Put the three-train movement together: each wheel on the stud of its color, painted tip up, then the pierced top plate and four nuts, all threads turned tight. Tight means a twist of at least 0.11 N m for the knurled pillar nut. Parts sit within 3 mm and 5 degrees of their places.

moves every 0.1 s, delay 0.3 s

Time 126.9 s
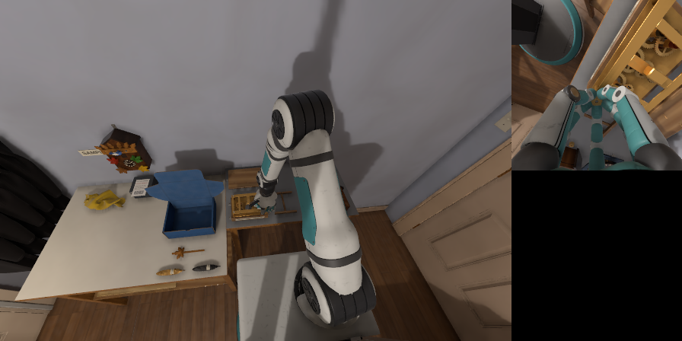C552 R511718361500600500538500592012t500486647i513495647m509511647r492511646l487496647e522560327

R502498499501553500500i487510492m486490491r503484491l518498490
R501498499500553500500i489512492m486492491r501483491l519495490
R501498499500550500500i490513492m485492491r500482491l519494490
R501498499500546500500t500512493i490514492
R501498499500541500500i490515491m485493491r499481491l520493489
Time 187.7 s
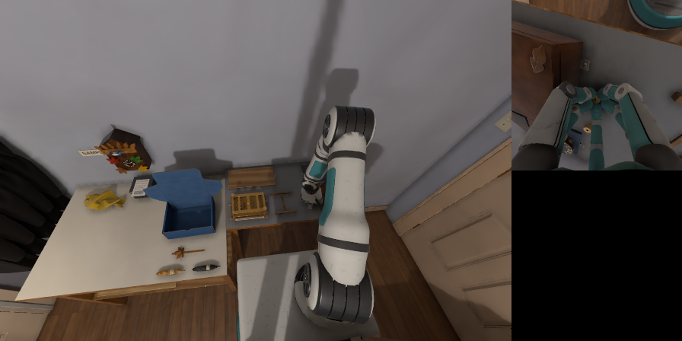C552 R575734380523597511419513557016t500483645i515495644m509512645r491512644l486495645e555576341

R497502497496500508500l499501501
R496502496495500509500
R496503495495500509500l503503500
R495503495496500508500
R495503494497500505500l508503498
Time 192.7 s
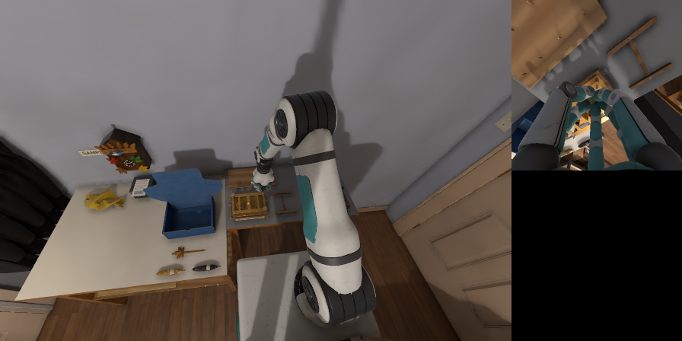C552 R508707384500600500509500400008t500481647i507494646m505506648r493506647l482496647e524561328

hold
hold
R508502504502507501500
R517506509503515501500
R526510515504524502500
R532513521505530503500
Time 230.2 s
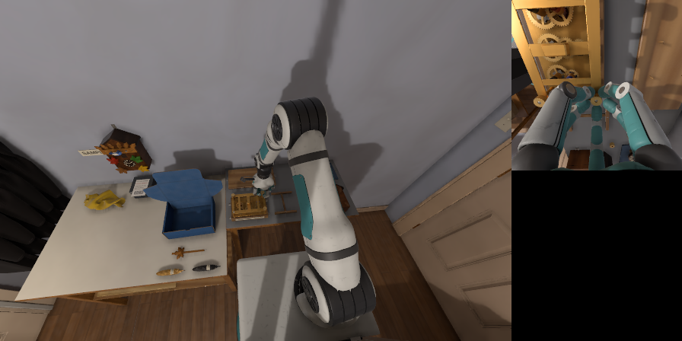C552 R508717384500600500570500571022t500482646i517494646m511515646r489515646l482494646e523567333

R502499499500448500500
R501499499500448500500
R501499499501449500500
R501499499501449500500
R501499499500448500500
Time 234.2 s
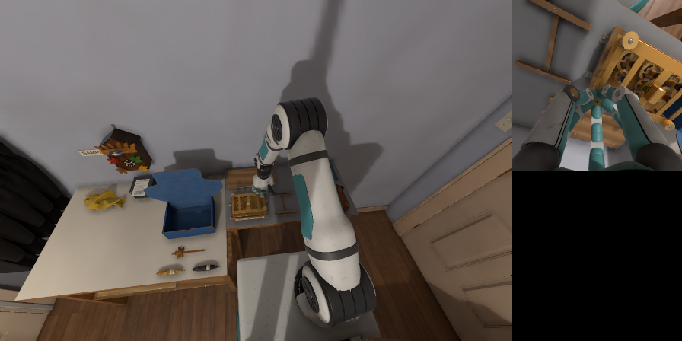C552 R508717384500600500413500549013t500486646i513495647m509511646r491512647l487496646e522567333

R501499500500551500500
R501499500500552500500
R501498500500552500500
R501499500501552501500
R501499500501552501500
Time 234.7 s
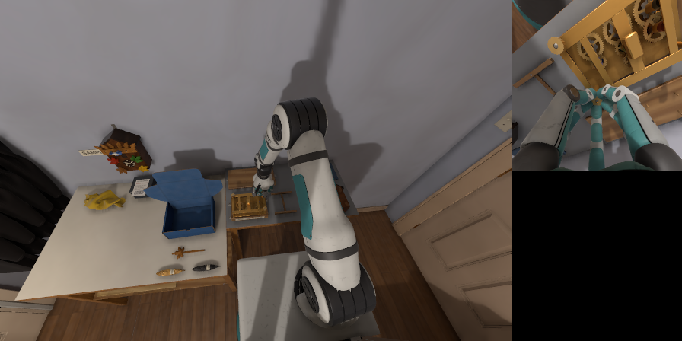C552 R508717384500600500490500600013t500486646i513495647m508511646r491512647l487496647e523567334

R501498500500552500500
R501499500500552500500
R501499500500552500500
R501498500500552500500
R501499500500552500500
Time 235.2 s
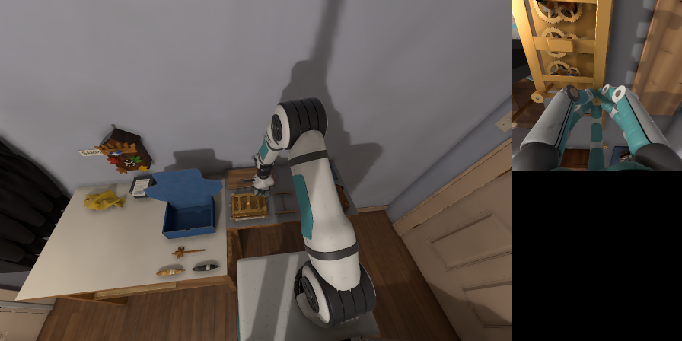C552 R508717385500600500576500564013t500486646i513495647m508511646r491512647l487495647e523567334

R501499499501551500500
R501498499501551500500
R501499499500552501500
R501499499500552501500i488508493m494491494r509489492l513502493
R501498499500546500500
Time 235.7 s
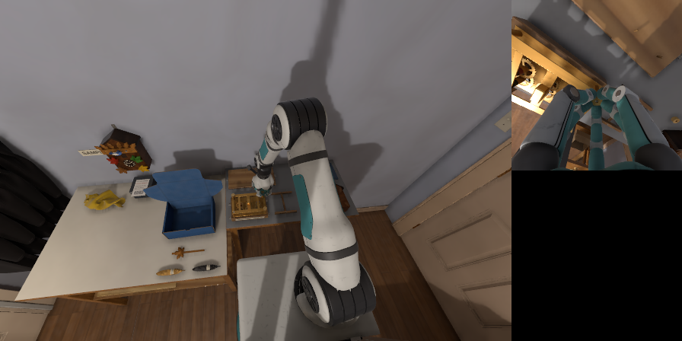C552 R508717384500600500597500474013t500486646i513495647m508512646r491512647l487495647e522567334

R501499499500526500500
R501499499500508500500
hold
hold
R501499499500499500500t500505497i492504495m496494496r506492495l508501496
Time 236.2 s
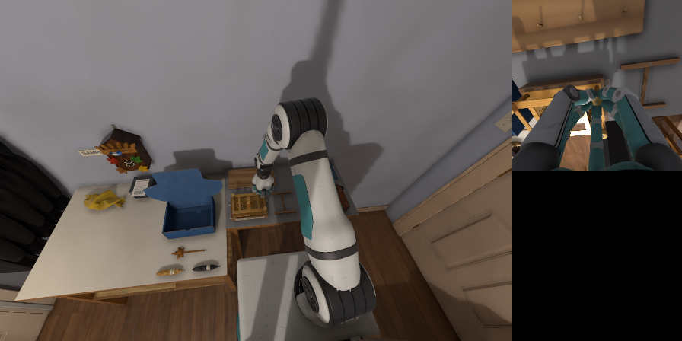C552 R508717384500600500556500417013t500486646i514496647m508512646r491512647l487496647e523567333

R501499499500497500500t500501499i498501499m499498499r501498499l502500499
R501499499500493500500t500499500i501500500m500501500r500501500l499500500
R501499499501487500500m500501500r500501500
R501499499501472500500t500499500i501500500m501501500r500501500l499500500
R501499499500457500500
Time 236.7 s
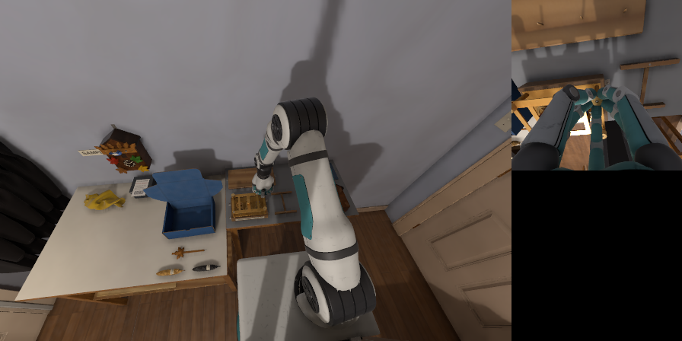C552 R508717384500600500559500419014t500485646i514496647m509512647r491512647l486495647e522567333

R502499500500450500500t500496499i503499499m503502499r498503499l496499499
R502499500500449500500t500497499m503502499
R501499499500448500500t500498500i503499500m502502500
R501499499500448500500i503499500m500501500
R501499499500448500500i501499500
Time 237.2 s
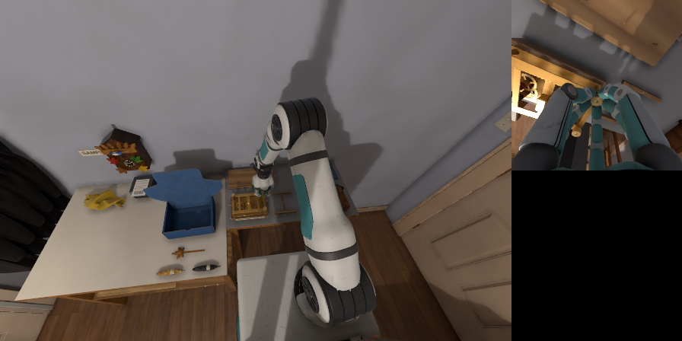C552 R508717385500600500596500473020t500482646i516495647m510514646r489514647l484494647e522567333

R501499499500448500500t500499500
R501499499500449500500
R501499499500449500500
R501499499500448500500
R501499499500448500500
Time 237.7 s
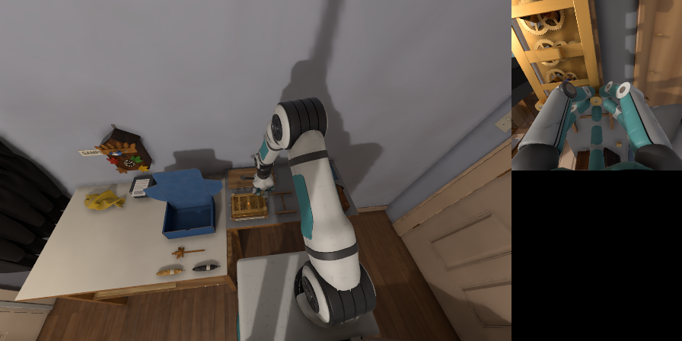C552 R508717385500600500577500564023t500481646i519494647m511516646r488516647l482494646e523567333

R501499499500448500500
R501499499500448500500
R501499499500448500500
R501499499500448500500
R501499499500449500500
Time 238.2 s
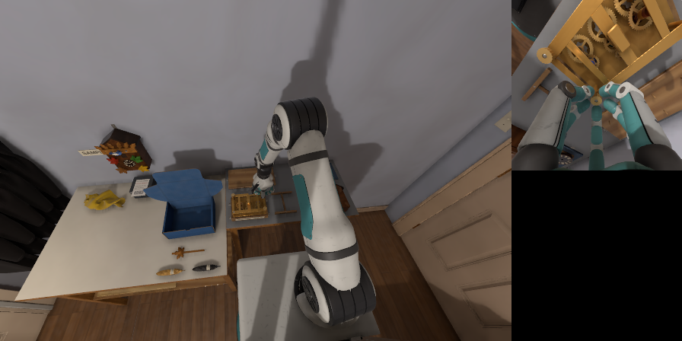C552 R508717385500600500491500600024t500480646i519494647m511516646r488516647l482494646e523567333

R501499499500449500500
R501499499501448500500
R502499499501448500500
R502499499500448500500
R501499499500448500500
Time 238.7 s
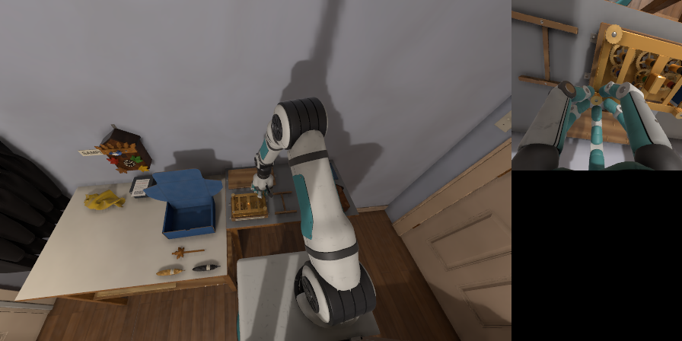C552 R508717384500600500413500550024t500480646i519494647m511516646r488516647l482494646e523567333

R501499499500448500500
R501499499500448500500
R501499500501449500500
R501499499501449500500
R501499499500448500500
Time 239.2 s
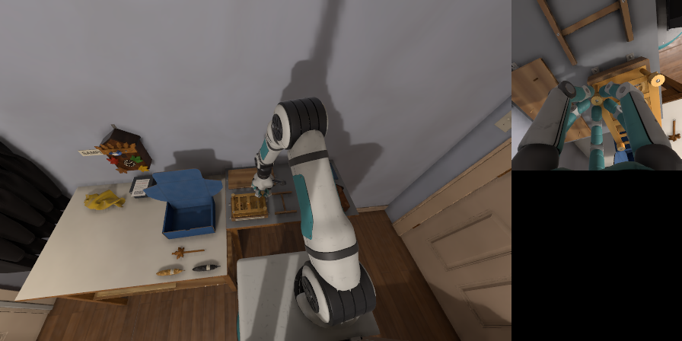C552 R508717384500600500410500457024t500480646i519494647m511516646r488516647l482494646e523567333

R501499499500448500500
R501499499500449500500
R501499499500462500500
R501499499501482500500
hold
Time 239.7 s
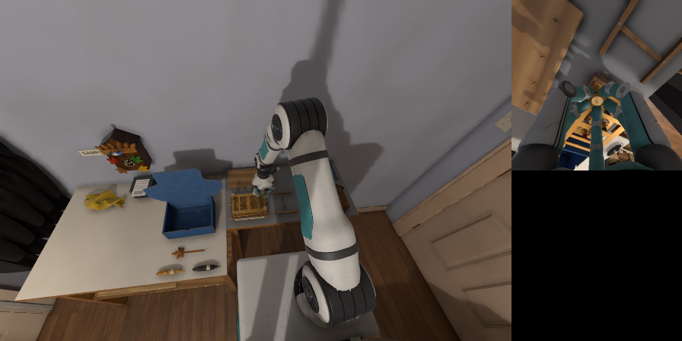C552 R508717384500600500484500401024t500480646i519494647m511516646r488516647l482494646e523567333

R501499499500500500500
hold
Rm501500500l499500500
Rt500503501i496501500m499498501r502497500l502501501
R501499499500502500500t500504501i495501500m498497501r503496500l503501501
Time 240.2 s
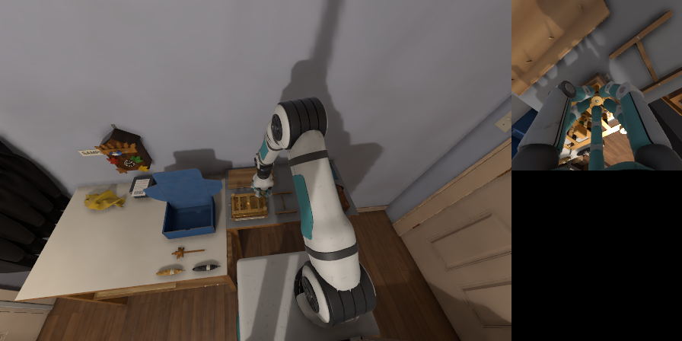C552 R508717385500600500509500400024t500480646i519494647m511516646r488516647l482494646e522567333

R501499499500505500500t500505500m497497500r503496500l504501500
R501499499500509500500t500506500i495502500m496495500r503496500l505502500
R501499499500522500500t500506500i495502500m497495500r503495500l505502500
R501499499500539500500t500501500i500500499m500499500r501499500l505502500
R501500499500549501500t500504498i497501498m497497498r502497498l503500499
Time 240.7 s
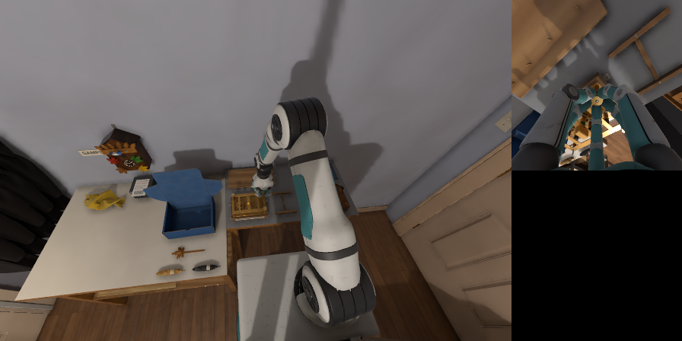C552 R508717384500600500504500400017t500484647i515495647m510514647r490513647l484495647e522567333

R501500499500552501500t500508495i490504494m493492494r506491494l508502495
R502500499500552500500t500513493i484506491m489487490r508487491l513504491
R501500499500552500500t500514492i482507489m488485489r510484489l516505490
R501499499500553500500i483507490l515504490
R501499499500553500500
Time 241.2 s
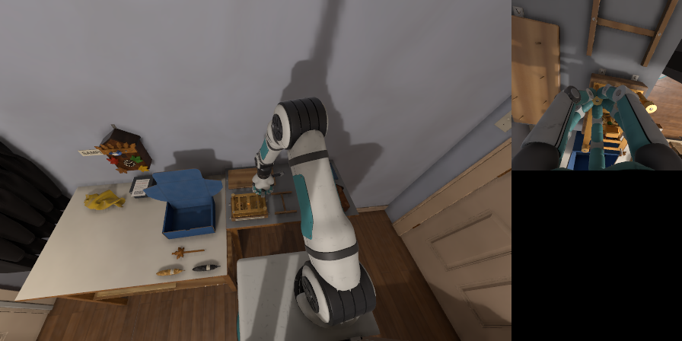C552 R508717385500600500432500426014t500486648i514495647m509512647r492512647l487496647e523567333

R500499499500552500500
R500499499500552500500i484508490m490485490
R501499499500553500500
R501499500500553501500
R501499500500552501500
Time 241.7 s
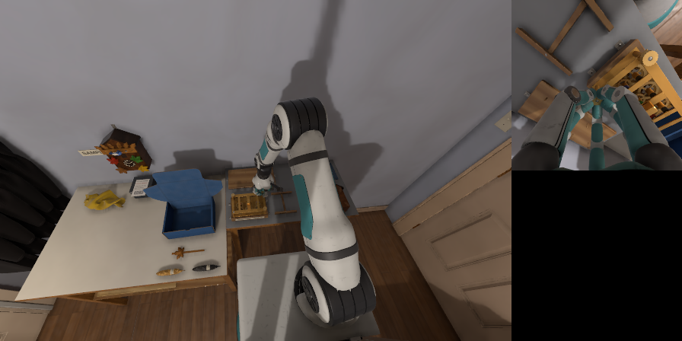C552 R508717384500600500401500514012t500486647i513495647m508512647r492512647l487496646e522567333

R500499500500552500500
R500499500500553500500
R501499500500553500500
R501499500501552500500i485509490m490486490r509484490l516503491
R501499500501552500500
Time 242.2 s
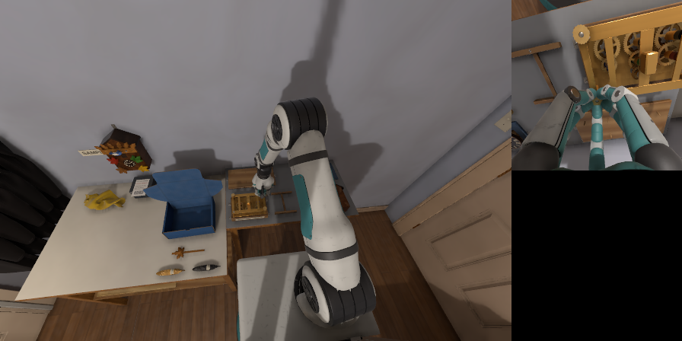C552 R508717384500600500457500590012t500486647i512495647m508511647r492512647l487496646e522567334

R501499500500553501500
R501499500500553501500
R501499500500552500500
R501499500500552500500
R501499500500553500500
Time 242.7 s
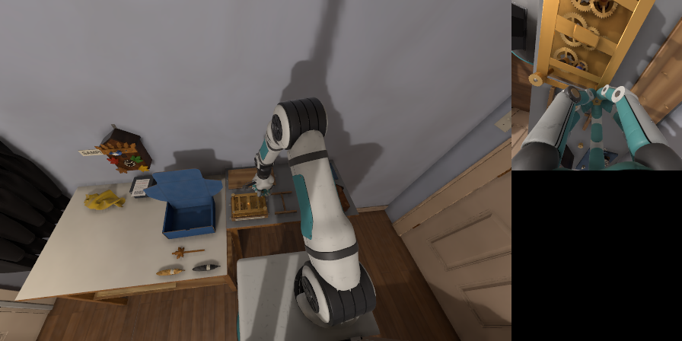C552 R508717384500600500551500586012t500486647i513495647m508512647r492512647l487496646e523567334

R501499500501553500500
R501499500501552500500i486511490m488487490r509484489l517501491
R501499500500550500500i486513490m487488490l517499491
R502499500500546500500m486489490r507483489l518497491
R502499500500541500500i487514490m485490490l518495490
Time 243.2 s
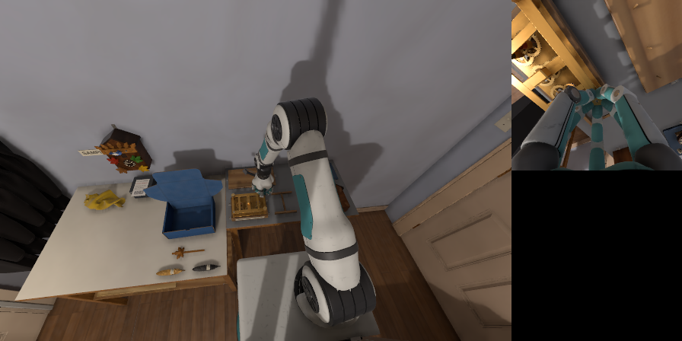C552 R508717384500600500600500507012t500487647i512493647m510510647r493512647l487499646e522567334

R502499500501537500500
R502499499501534500500i487516490m482492490r504481489l519494490
R502499498500530501500i488512491m482493491r503479489l517502490
R501499498500523501500
R500499496500512500500i491511492r502477488l512511491
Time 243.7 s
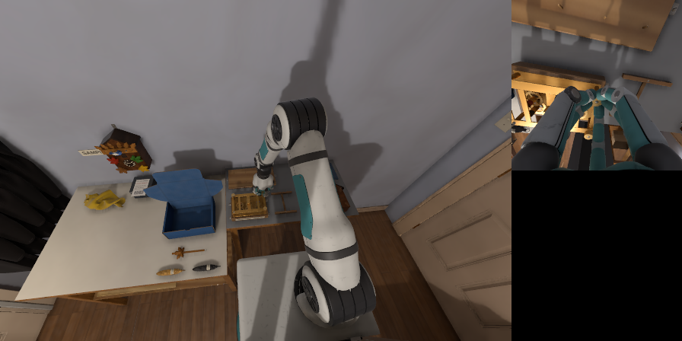C552 R508717385500600500576500435012t500487647i511495646m511507646r495514647l487494647e523567333

R500499496
Rt501510494i492511493m482494491r501476488l512512491
Rt501510494l513513490
R501499499500500500500
Rt501510495i492511494m482493490l511514492
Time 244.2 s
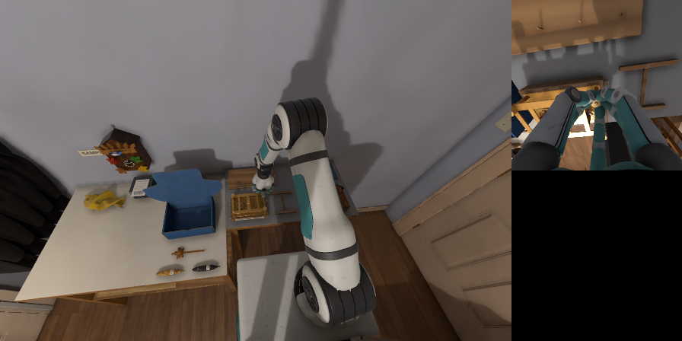C552 R508717385500600501556501417011t500489646i510496646m510508647r495516647l490491645e522567333

Rt502510495i486505491m483495491l511515491
Rt502509495m483494491
R500499497t501506496i491503494m492494494r504484492l509507494
R500499496t500501499i499501499m498499499r500496499l503502499
R499499495499500500500t500499500i501500500m501500500r499500500l501500500
Ri501501500m500501500r499500500l500500499
Rt500500499i500501499m499501500r498501500l500500499
Rt500500499i500501499l500500499
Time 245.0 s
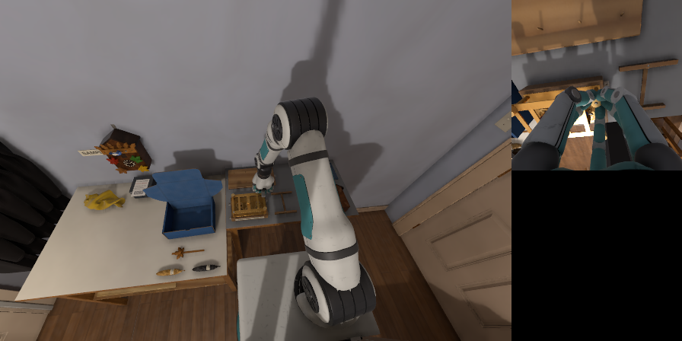C552 R508717385500600501556501417013t500488647i511495646m511509647r495517648l488491647e523567333

Rt500497499i503501499m500503499r497503499l497499499
Rt500493500i507499500m501507499r495503500l494500500
Ri508499499m501508498r495501499l495501500
Ri507499500m500506500r496499500l496502501
Ri503499500m500502500l498502500
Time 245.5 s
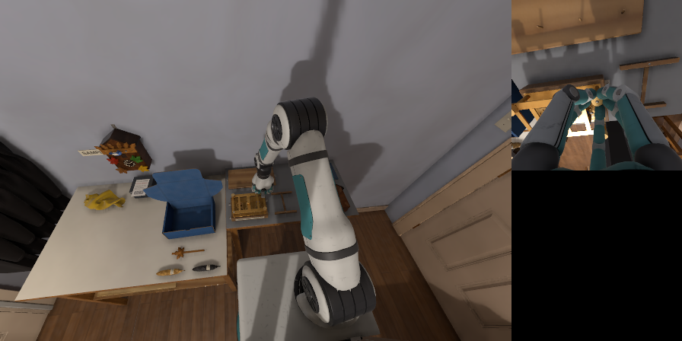C552 R508717385500600500556500417019t500485646i514494646m513511647r493519647l485490646e522567333

Rt500499500i500500501r499498500
Rl499501500
Rr499499500
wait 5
R502500499
hold
hold
hold
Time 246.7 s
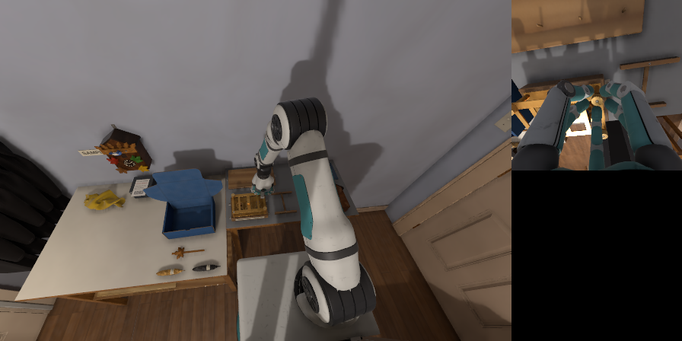C552 R508717384500600500556500417027t500479646i520494646m513517646r488517647l480493646e522567333

R501490499l499500500
R503482500500498500500
R512481503500486500500
R523485506500472500500
R530493508500463500500
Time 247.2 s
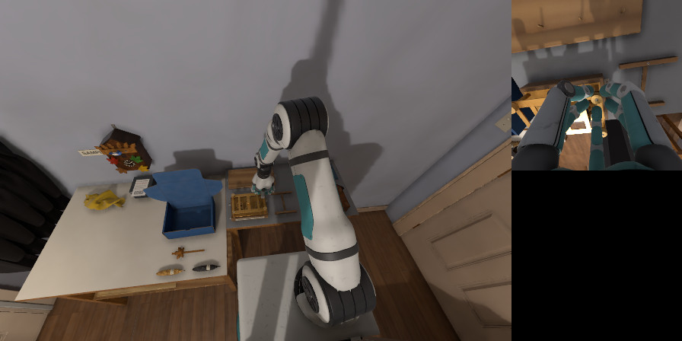C552 R508715384500600500556500417027t500479646i520494646m513517646r488517647l480493646e523566333

R533499509500460500500
R534503509500459500500
R534504509500458500500
R534506508500458500500
R533506508500459500500
